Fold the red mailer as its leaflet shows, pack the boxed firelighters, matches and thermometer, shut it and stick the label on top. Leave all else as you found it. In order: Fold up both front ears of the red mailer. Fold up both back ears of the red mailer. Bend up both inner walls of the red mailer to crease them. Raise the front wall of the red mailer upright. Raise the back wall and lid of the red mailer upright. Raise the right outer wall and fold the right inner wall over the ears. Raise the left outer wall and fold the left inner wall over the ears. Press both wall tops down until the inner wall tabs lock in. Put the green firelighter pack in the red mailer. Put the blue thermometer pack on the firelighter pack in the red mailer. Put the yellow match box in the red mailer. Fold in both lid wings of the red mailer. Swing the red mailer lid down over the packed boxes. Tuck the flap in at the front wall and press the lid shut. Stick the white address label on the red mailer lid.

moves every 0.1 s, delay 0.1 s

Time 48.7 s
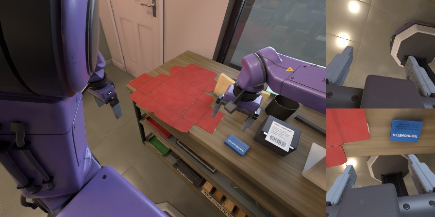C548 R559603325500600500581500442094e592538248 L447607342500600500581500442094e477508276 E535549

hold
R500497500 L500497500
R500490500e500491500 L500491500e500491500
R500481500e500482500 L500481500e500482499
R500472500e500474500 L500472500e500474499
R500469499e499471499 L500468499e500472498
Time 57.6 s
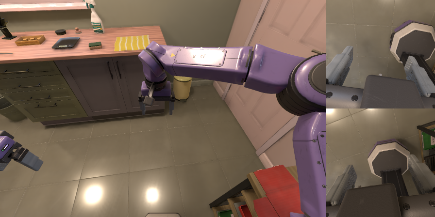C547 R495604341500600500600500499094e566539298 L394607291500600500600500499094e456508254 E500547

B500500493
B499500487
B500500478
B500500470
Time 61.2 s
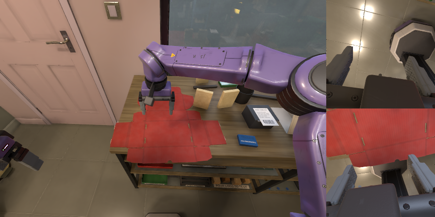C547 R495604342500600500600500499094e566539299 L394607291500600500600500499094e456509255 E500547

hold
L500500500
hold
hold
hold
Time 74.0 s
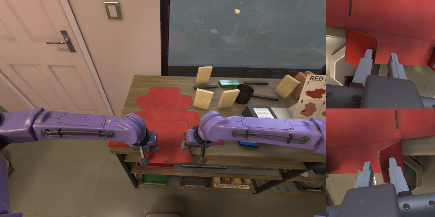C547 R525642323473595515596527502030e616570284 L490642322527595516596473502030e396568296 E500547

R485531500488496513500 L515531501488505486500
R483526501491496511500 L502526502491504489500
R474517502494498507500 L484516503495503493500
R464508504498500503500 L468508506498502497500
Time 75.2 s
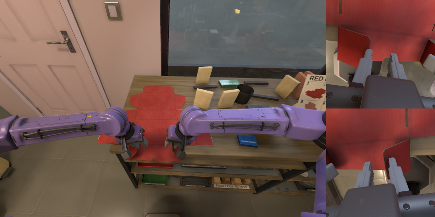C547 R509637326471595514596529500030e603568296 L476637326529595514596471499030e385571287 E500547

R549493559496497492500e507501495 L451493559496503508500e503496502
R548506568494496493540e496507504 L453506568495504508540e511503513
R543514573494496493540e483511514 L458513573495504508540e522506524
R534518576494496492532e469514523 L466517577495504508535e535507533
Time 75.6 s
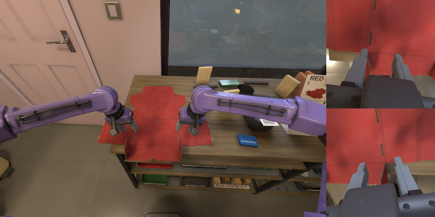C547 R525634345480598509598520502063e605566293 L461634345521597509598480496061e385568286 E500547

R524520580495496492500e453517530 L476519580495503508500e549510541
R515520576495497492500e442520531 L485520577495503508500e559513542
R509518569496497494500 L492518569496503507500e563517538
R505514551498498495500 L496514551498502505500
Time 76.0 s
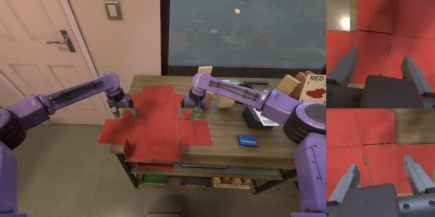C547 R533641373489599500599511506080e587573304 L453641373512599500599489493080e405573301 E500547

R502508529 L498507529
hold
L500499503501500501500
hold
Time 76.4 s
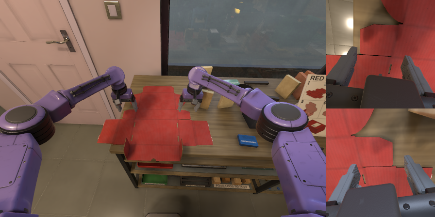C547 R534643380491600499599509507080e578576307 L452643381509600500599491492080e413575306 E500547

hold
hold
R495514500500501500500 L496514502500501500500
R491526499500502500500 L493527504500502500500
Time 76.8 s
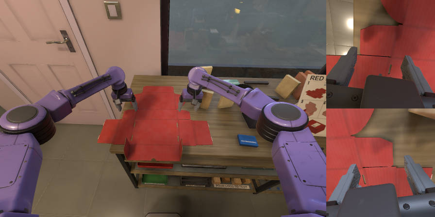C547 R534644381491600500599509506080e578576307 L452643381509600500599491492080e413576306 E500547

R491534499 L494534504
R493530500 L498530504
R495520500 L502520501
R494511499 L505510500
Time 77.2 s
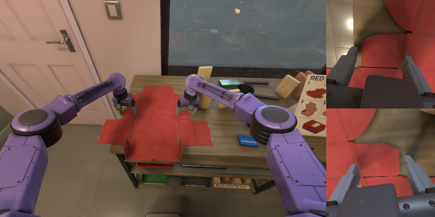C547 R531654380491600499599509505080e574580308 L451654382509600499599491491080e416580306 E500547

R493504499 L507504499
R491503499 L509503499
R491503500502501501500 L508502500503500500500
R493502500506501502500 L506502500507500499500e485501496
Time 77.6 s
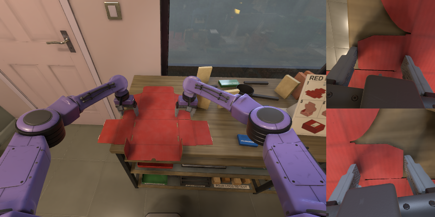C547 R530654381493600500600507505081e573581309 L452654383507600500599493490081e417581307 E500547

R494501500514501503500e530492494 L505500500514499497500
R494499500520502503500e539488491 L505498500520498496500
R493495500524504504500e541487489 L505494500523496495500
R492490499522505505500 L506490499522495494500
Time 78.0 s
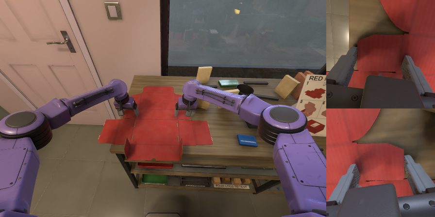C547 R530654381493598517600506504081e580578308 L452654383508598517599494491081e409580305 E500547

R490482498514505506500 L509482499514494493500
R487474498505505506500 L513474498505495494500
R481471498500503506500 L520470498500497495500
R475471499498501505489 L525471498498499495489
